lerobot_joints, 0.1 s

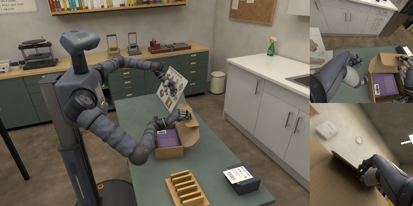R joints 49 23 -88 96 -59 -77 100, 610 -19 1005, 94 0 -35, 35 8 93, 3, tips 16 41 123, 25 59 126, 4 58 126, -13 55 123, -27 56 109. L joints 81 70 -85 106 94 -46 66, 543 222 1057, -11 -74 -67, -93 -17 34, 39, tips 15 -20 124, 21 -74 125, 4 -73 125, -13 -74 122, -27 -77 109. Torso joints 747. Base. Camera 348 -1027 1664, 6 88 -47, 99 -10 -6
{"right_j1.pos": 48.7, "right_j2.pos": 22.7, "right_j3.pos": -88.4, "right_j4.pos": 96.2, "right_j5.pos": -59.0, "right_j6.pos": -76.9, "right_j7.pos": 99.6, "right_grip.pos": 3, "right_thumb_x.pos": 16.2, "right_thumb_y.pos": 40.5, "right_thumb_z.pos": 122.5, "right_index_x.pos": 24.7, "right_index_y.pos": 59.1, "right_index_z.pos": 126.1, "right_middle_x.pos": 4.4, "right_middle_y.pos": 57.8, "right_middle_z.pos": 126.5, "right_ring_x.pos": -13.0, "right_ring_y.pos": 55.1, "right_ring_z.pos": 123.1, "right_little_x.pos": -27.0, "right_little_y.pos": 55.5, "right_little_z.pos": 108.8, "left_j1.pos": 80.6, "left_j2.pos": 69.6, "left_j3.pos": -84.8, "left_j4.pos": 106.4, "left_j5.pos": 94.5, "left_j6.pos": -45.6, "left_j7.pos": 65.8, "left_grip.pos": 40, "left_thumb_x.pos": 15.1, "left_thumb_y.pos": -20.2, "left_thumb_z.pos": 124.0, "left_index_x.pos": 21.4, "left_index_y.pos": -74.1, "left_index_z.pos": 125.1, "left_middle_x.pos": 3.6, "left_middle_y.pos": -73.4, "left_middle_z.pos": 125.3, "left_ring_x.pos": -12.5, "left_ring_y.pos": -74.0, "left_ring_z.pos": 121.6, "left_little_x.pos": -27.3, "left_little_y.pos": -76.7, "left_little_z.pos": 108.9, "t1.pos": 747.2, "forward.pos": 0.0, "left.pos": 0.0, "turn_left.pos": 0.0}

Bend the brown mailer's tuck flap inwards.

{"right_j1.pos": 48.5, "right_j2.pos": 22.5, "right_j3.pos": -88.3, "right_j4.pos": 96.1, "right_j5.pos": -58.1, "right_j6.pos": -76.8, "right_j7.pos": 99.3, "right_grip.pos": 8, "right_thumb_x.pos": 16.2, "right_thumb_y.pos": 36.1, "right_thumb_z.pos": 122.5, "right_index_x.pos": 26.1, "right_index_y.pos": 60.0, "right_index_z.pos": 125.0, "right_middle_x.pos": 5.4, "right_middle_y.pos": 59.3, "right_middle_z.pos": 125.4, "right_ring_x.pos": -12.9, "right_ring_y.pos": 56.6, "right_ring_z.pos": 122.1, "right_little_x.pos": -27.0, "right_little_y.pos": 60.1, "right_little_z.pos": 108.8, "left_j1.pos": 80.6, "left_j2.pos": 69.5, "left_j3.pos": -84.7, "left_j4.pos": 106.2, "left_j5.pos": 94.6, "left_j6.pos": -45.6, "left_j7.pos": 65.6, "left_grip.pos": 40, "left_thumb_x.pos": 15.3, "left_thumb_y.pos": -20.3, "left_thumb_z.pos": 124.0, "left_index_x.pos": 21.3, "left_index_y.pos": -74.2, "left_index_z.pos": 125.1, "left_middle_x.pos": 3.6, "left_middle_y.pos": -73.0, "left_middle_z.pos": 125.2, "left_ring_x.pos": -12.5, "left_ring_y.pos": -74.1, "left_ring_z.pos": 121.6, "left_little_x.pos": -27.3, "left_little_y.pos": -76.8, "left_little_z.pos": 108.9, "t1.pos": 746.9, "forward.pos": 0.0, "left.pos": 0.0, "turn_left.pos": 0.0}
